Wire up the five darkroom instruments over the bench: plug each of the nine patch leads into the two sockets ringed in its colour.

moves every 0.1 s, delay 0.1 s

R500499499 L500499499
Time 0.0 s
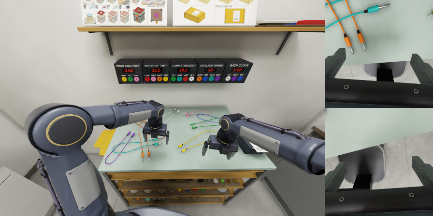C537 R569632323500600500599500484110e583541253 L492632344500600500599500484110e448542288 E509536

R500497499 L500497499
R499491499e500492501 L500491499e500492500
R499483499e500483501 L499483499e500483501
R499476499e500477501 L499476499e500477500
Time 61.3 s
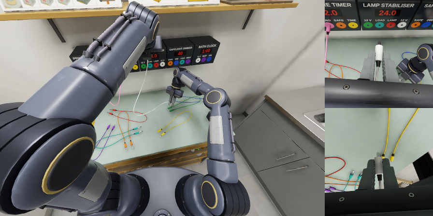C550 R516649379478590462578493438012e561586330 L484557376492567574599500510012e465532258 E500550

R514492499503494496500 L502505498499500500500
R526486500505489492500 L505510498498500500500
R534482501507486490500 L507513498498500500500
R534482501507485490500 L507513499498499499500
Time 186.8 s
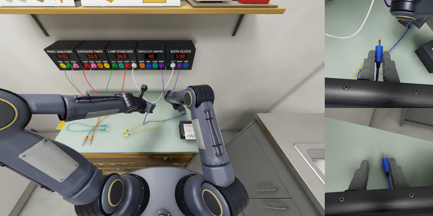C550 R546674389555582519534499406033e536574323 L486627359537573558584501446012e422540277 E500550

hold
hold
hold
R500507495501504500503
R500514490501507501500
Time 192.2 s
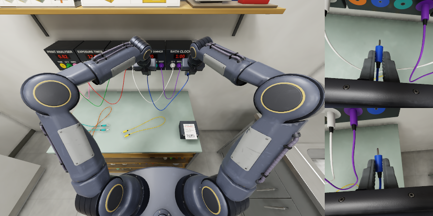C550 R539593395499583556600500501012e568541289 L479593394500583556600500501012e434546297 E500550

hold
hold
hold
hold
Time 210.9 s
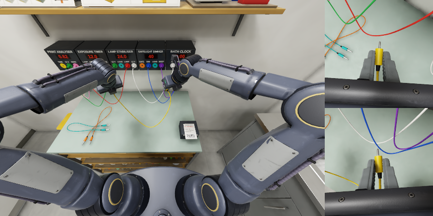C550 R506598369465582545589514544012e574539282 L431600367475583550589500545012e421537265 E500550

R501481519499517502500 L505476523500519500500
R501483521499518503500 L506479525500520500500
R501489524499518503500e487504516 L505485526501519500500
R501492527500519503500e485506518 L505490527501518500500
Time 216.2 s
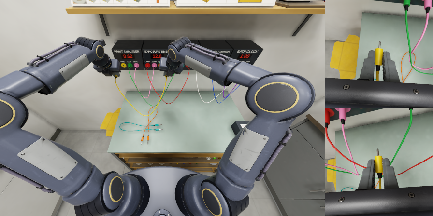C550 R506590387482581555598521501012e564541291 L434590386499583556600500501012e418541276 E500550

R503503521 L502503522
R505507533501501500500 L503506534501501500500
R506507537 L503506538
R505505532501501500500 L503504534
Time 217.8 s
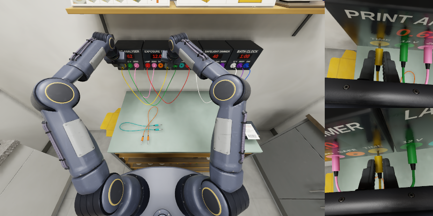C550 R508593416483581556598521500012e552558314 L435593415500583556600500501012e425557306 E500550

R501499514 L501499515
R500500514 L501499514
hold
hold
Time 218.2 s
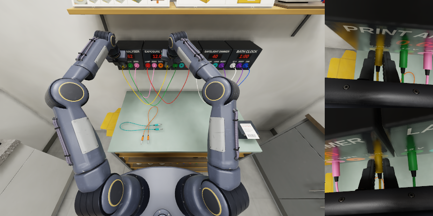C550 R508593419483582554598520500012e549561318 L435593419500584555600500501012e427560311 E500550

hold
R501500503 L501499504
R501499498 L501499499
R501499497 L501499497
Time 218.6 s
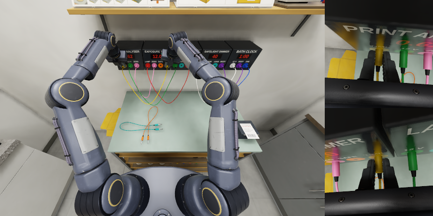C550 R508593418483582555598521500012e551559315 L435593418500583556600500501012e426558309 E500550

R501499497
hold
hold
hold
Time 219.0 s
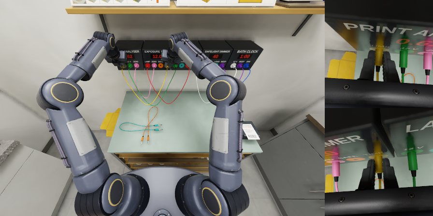C550 R508593417483581556598521500012e552558313 L436593416500582557600500501012e425557306 E500550

hold
hold
R501499497500500500518 L501499498500500500518
hold
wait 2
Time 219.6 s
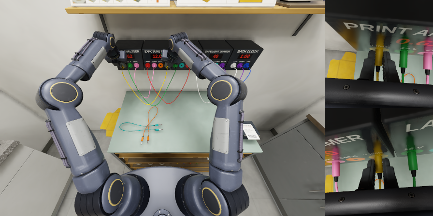C550 R508593416483581556598521500015e552557313 L436593416500582557600500501012e425557305 E500550

hold
hold
R500498491 L500497491
R500494477 L500494477
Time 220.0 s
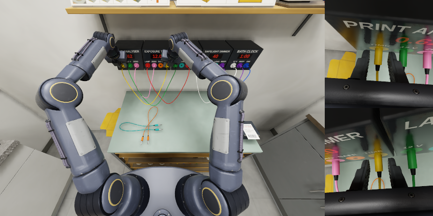C550 R508593416483581556598521500030e553556312 L436593416500582557600500501030e424556305 E500550

R501489460500501500500 L501490461
R501488448499501500500 L502489450501502500500
R501495443495502500503 L506496447501506500500e484478453
R502505442489504499500 L511509449500510500500
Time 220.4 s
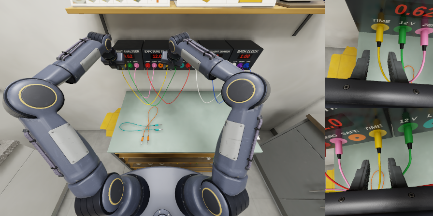C550 R508590400483581556598521499030e560545298 L436590400501582558600500499030e419546287 E500550

R503513444484506499505 L516520454500514500500
R503518449482507499500e506495490 L518525460501516500500
R504521452480508500500 L519528465501517499503
R504521457481508501500 L518528469501517499500
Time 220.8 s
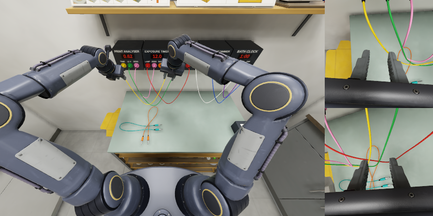C550 R510595378489592538597518486035e563541292 L442598382512581558598500479030e416541272 E500550

R504522460481508501505 L518529472501517499500
R504522462481508502500 L518530473501517500500
R504523464481509503500 L519530475501517499500
R504523466482509503500 L520531476501517499500
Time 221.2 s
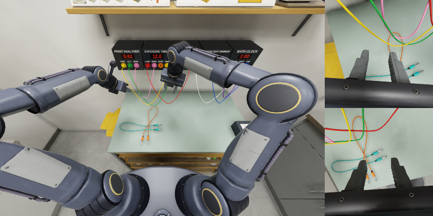C550 R511605361489599513594514470040e565541291 L450611371526580554590500456033e414541267 E500550

R504524468483508504503 L520532477502517499500
R504525469482508505500 L521534477502518499500
R504525472483509506500 L521534479501518499500
R504526475483509506500 L521534481501518499500
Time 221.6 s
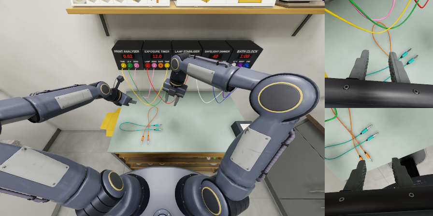C550 R513615349484598490589510456043e567542292 L458625362540578548576500435033e408544270 E500550

R505527478483509507500 L522537483501519499500
R505528481484509508500 L523539484501519498500
R505528483485509508500 L524539485501519498500
R505529483485510509500 L524539485501519499500
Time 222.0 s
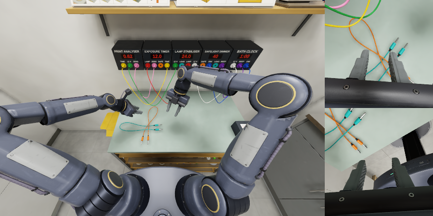C550 R514627340471591471581507442043e571546296 L467641356554576536556500417033e399555280 E500550

R504528484485510509500 L524538487501518499500
R505529484485510510500 L525540487501519498500
R505529484486509510500 L524540489500519498500
R505529484487509511500 L523539491500519499500
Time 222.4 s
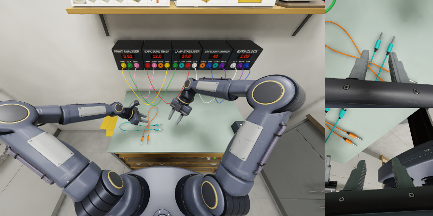C550 R516639334455578457572503430043e577552302 L477657350563574521531500405033e394571295 E500550

R504527485488509510500 L522536492501517499500
R504522487490508509500 L519531493501515499500e500540526
R503515490493506506500 L512521495500510499500e500530517
L505509498e501513508
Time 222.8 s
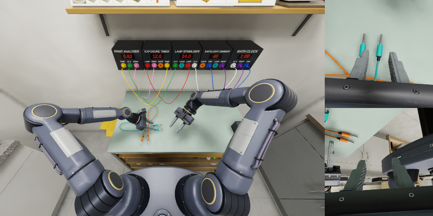C550 R518650328439563452562500422043e583559307 L486672347568573505508500400033e394587305 E500550

R500501498 L501501499500501500500
hold
hold
hold
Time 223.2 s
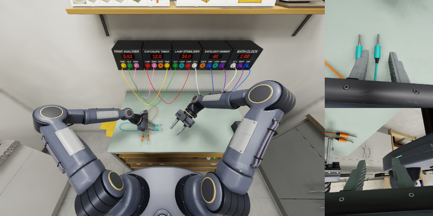C550 R518651328438562452561499421043e583560307 L487673348568573504506500400033e394588306 E500550

hold
L500499500
R499500499
hold
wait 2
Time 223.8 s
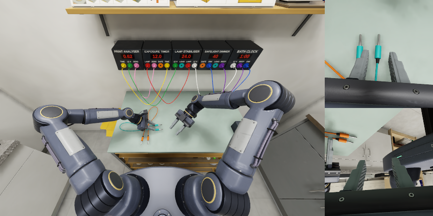C550 R518651328438562452561499421043e583560307 L487673348568573504506500400033e394588306 E500550

R501499499 L505507499
L510515500501499500500
L512519500
L510517500500499500500
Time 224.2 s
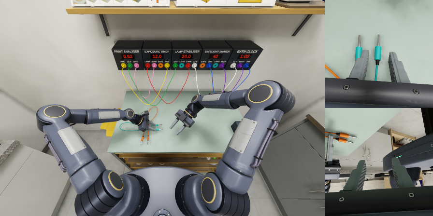C550 R518651328438562452561499421043e583560307 L489677348568573505507500400033e396591310 E500550

L507514499
L504510499
L502505499
hold
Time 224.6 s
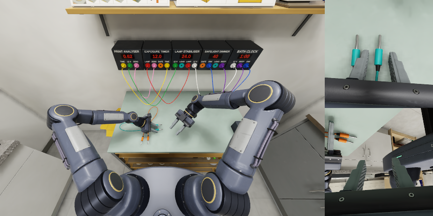C550 R518651328438562452561499421043e583560307 L492683348568573505507500400033e398594312 E500550

hold
L500499499500500500467
hold
hold
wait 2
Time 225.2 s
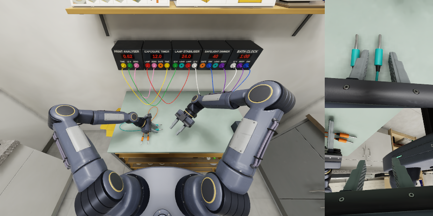C550 R518651328438562452561499421043e583560307 L492683348568573505507500400019e398594312 E500550

hold
hold
hold
L500497499
L500485499
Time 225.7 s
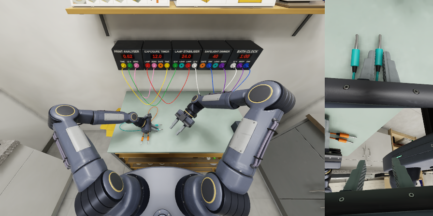C550 R518651328438562452561499421043e583560307 L492683348568573505507500400012e398594312 E500550

L499471500
L496457501500498500500
L494449503500496499500
L494445505501492499500
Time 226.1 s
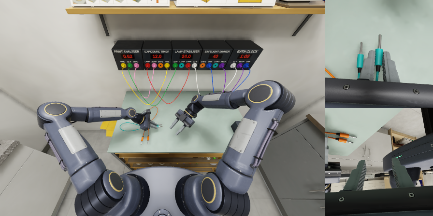C550 R518651328438562452561499421043e583560307 L490667349568573507510500401012e397582306 E500550

L494443507501489498500
L494445507500487498500
L494446507500486498500
L494445507501485498500
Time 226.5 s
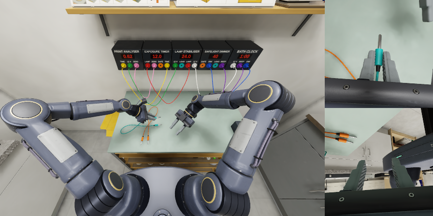C550 R518651328438562452561499421043e583560307 L487644352567571520528500404012e398565293 E500550

L494444507501485497500
L494445507501485497500
L494444508501484498500
L494444508501485498500
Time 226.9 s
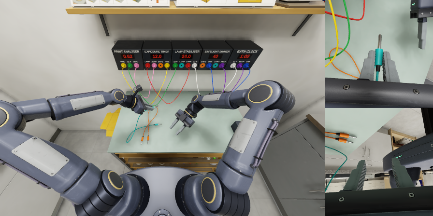C550 R518651328438562452561499421043e583560307 L485621356563569535549500413012e403551278 E500550

L494444508501485498500
L494445507501485498500
L494446507502485498500
L494445507502484498500
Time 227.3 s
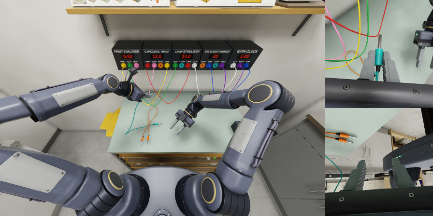C550 R518651328438562452561499421043e583560308 L482598359556567550567500425012e413540263 E500550

L493445507502484499500
L494443507502483499500
L494445506502483499500
L495450504502483498500
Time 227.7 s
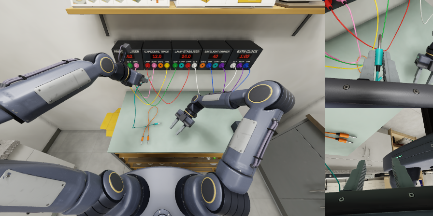C550 R518651328438562452561499421043e583560308 L479575362543564563582501443012e420536255 E500550

L497453503503483498500
L498459502503483499500
L498461501502483499500
L499458500502482499500
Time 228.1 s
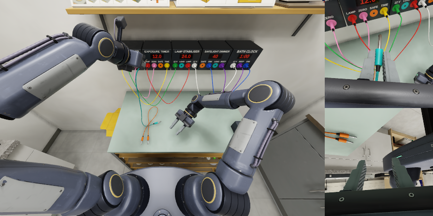C550 R518651328438562452561499421043e583560308 L478558364528561574594501465012e421536255 E500550

L500456499502483499500
L500459499502486500500
L499464499502490500500
L499467499502492500500e505503524
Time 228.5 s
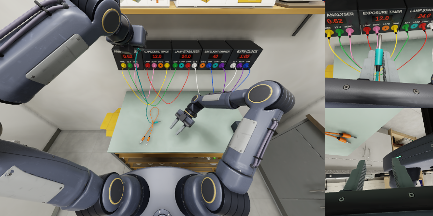C550 R518651328438562452561499421043e583560308 L478541364512560579599501484012e421537265 E500550

L500469498501494500500
L500470499501495500500
L500469499501495500500
L500468499501495500500
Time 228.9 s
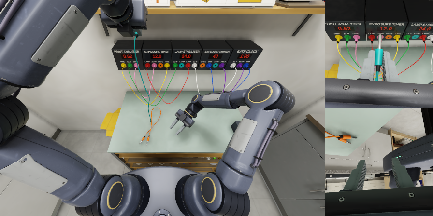C550 R518651328438562452561499421043e583560308 L478528364506558581600501492012e425538274 E500550

L500469499501496500500
L500470499501496500500
L500469499501496500500
L500472498501497500500
